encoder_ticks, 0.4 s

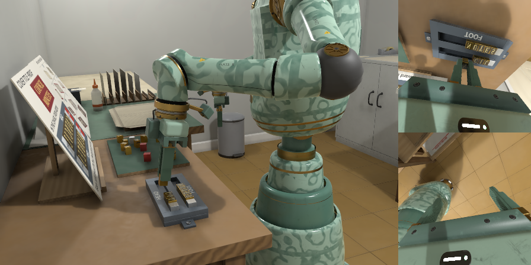R joints -28 53 6 112 74 -89 41, 250 -442 745, 0 1 -100, -1 -100 -1, 110. L joints -5 66 5 114 90 -102 -107, 380 469 886, 17 7 -98, -36 93 0, 13. Torso joints 340. Base. Camera 270 1151 1181, 5 -95 -29, -100 -3 -5
1734,2648,2117,3325,2893,1040,2511,110,1987,2795,2108,3344,3075,883,825,13,340,0,0,2048

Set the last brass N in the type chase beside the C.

1733,2648,2117,3325,2893,1041,2511,110,1980,2770,2097,3336,3031,903,808,0,340,0,0,2048
